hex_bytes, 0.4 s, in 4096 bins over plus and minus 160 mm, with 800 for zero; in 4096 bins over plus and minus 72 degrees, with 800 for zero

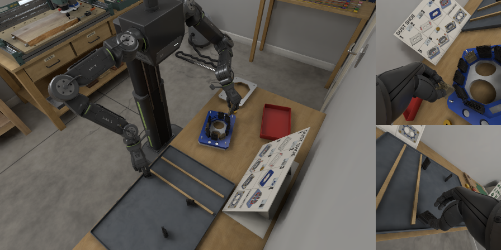R -245 935 509, 0 100 0, 39 0 -92, 30, tips 13 18 105, 20 60 105, 5 61 106, -8 34 56, -18 33 50. L 190 904 836, 1 100 -1, -58 2 81, 5, tips 13 -28 104, 20 -47 105, 5 -45 106, -9 -35 47, -18 -35 43. Base. Camera 1873, -4 78 63, 100 5 0

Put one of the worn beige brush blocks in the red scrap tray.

800800800800800800A0B80080080080080080080080080080080080080080080047A3D382C8287F36E0FFF800800800800800800800800800800800800800800800800800800
